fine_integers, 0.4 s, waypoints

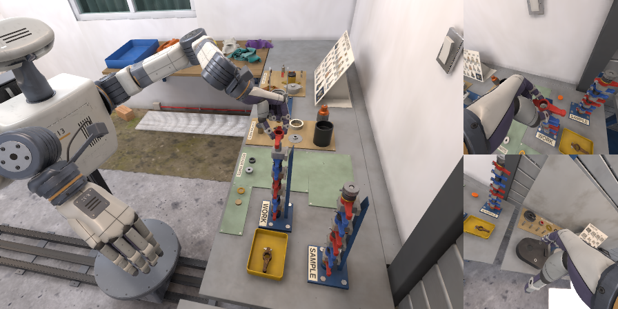R 589 -211 404, 0 0 -100, 100 0 0, 96, tips 15 -12 123, 21 106 124, 4 106 125, -13 107 122, -28 104 102. L 706 220 382, 42 -27 -87, -55 -83 0, 14, tips 17 -25 124, 16 -63 126, 7 -45 62, -10 -43 56, -22 -42 50. Camera 906 -331 833, -41 62 -67, 87 48 -9
58851,-21108,40392,22217,22212,13,9600,1495,-1203,12306,2111,10564,12424,395,10633,12532,-1254,10668,12163,-2814,10436,10223,70611,21969,38188,27779,-8384,7420,1360,1661,-2523,12407,1568,-6270,12551,680,-4495,6224,-999,-4259,5597,-2181,-4164,5047

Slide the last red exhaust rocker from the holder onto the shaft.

58880,-21005,40392,22177,22250,7,9600,1492,-1201,12307,2112,10562,12425,393,10631,12533,-1256,10666,12164,-2815,10434,10224,70573,22114,34253,27772,-8377,7431,0,1801,-4396,11899,1799,-4422,11859,679,-4498,6217,-953,-4136,5705,-2084,-4022,5165
